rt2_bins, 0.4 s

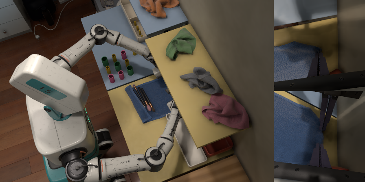R 645 58 29, 36 52 -77, 91 -2 40, 3. L 652 149 27, 38 -28 -88, 92 -2 40, 3. Base. Camera 267 -600 1515, 9 46 -88, 93 -35 -9

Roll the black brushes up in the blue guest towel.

0 125 128 137 128 114 129 255 125 128 138 129 114 128 255 128 128 128
